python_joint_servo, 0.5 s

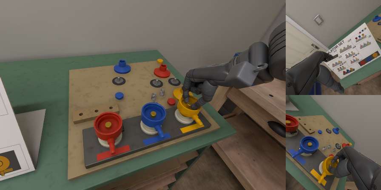R joints 143 82 -91 137 -85 84 -135, 385 -272 93, 0 0 -100, 98 20 0, 3, tips 15 34 124, 16 59 125, 7 45 63, -10 43 55, -22 42 51. L joints 36 123 30 93 122 -99 19, 328 400 333, 0 0 -100, -100 0 0, 96, tips 15 12 123, 21 -106 124, 4 -106 125, -13 -107 122, -28 -104 102. Torso joints 131. Base. Head -22 30. Camera 202 -34 346, 66 -32 -68, -36 -93 9
right.servo_j([2.493, 1.425, -1.596, 2.383, -1.489, 1.473, -2.349])
right.gripper.move(0.003)
right.move_thumb(0.015, 0.034, 0.124)
right.move_index(0.016, 0.059, 0.125)
right.move_middle(0.007, 0.045, 0.063)
right.move_ring(-0.010, 0.043, 0.055)
right.move_little(-0.022, 0.042, 0.051)
left.servo_j([0.634, 2.140, 0.520, 1.625, 2.136, -1.722, 0.323])
left.gripper.move(0.096)
left.move_thumb(0.015, 0.012, 0.123)
left.move_index(0.021, -0.106, 0.124)
left.move_middle(0.004, -0.106, 0.125)
left.move_ring(-0.013, -0.107, 0.122)
left.move_little(-0.028, -0.104, 0.102)
torso.move(0.131)
base.move(0.000, 0.000, 0.000)
head.move(-0.380, 0.516)

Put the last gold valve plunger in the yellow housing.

right.servo_j([2.491, 1.417, -1.595, 2.390, -1.503, 1.486, -2.307])
right.gripper.move(0.008)
right.move_thumb(0.015, 0.030, 0.124)
right.move_index(0.015, 0.063, 0.125)
right.move_middle(0.007, 0.044, 0.063)
right.move_ring(-0.010, 0.043, 0.056)
head.move(-0.377, 0.516)
